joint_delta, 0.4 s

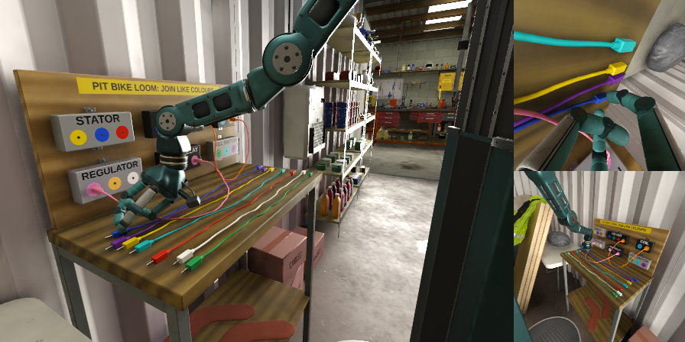R joints -8 30 42 6 -67 -45, 595 158 18, 47 58 -67, 42 52 74, 32, tips 0 30 107, 19 11 152, -19 11 153. Torso joints 830. Base. Camera 203 560 267, 25 -93 -27, -97 -25 -2

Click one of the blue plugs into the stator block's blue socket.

R501520435502544494500t500500499i500500500m500500500 B500500500
